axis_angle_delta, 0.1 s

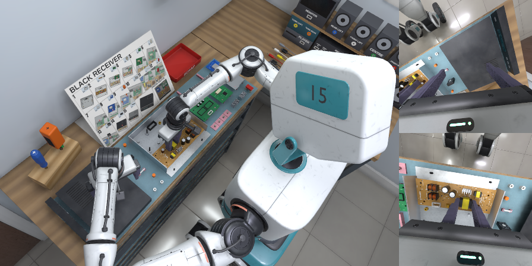R 428 35 59, 0 1 -100, -4 100 1, 38. L 429 313 144, 8 -2 -100, 30 95 0, 128. Base. Camera 108 455 1109, 23 -44 -87, -75 -65 14

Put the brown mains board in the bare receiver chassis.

right position: 0.0 0.0 -0.5; rotation: -0.92 0.08 -0.39 0.2; gripper: 0.1
base: 0.0 0.0 0.0
